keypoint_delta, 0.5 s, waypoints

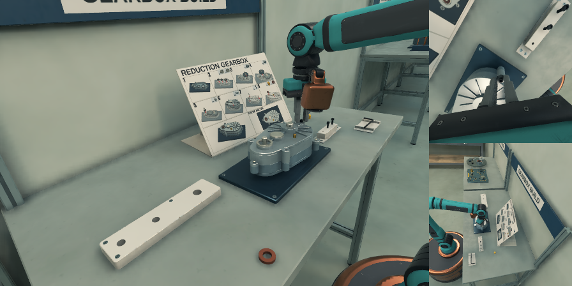R 246 279 732, 0 100 0, 100 0 6, 15. Camera 382, -4 42 91, 100 8 0

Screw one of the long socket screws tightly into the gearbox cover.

R500500500515500499485500500
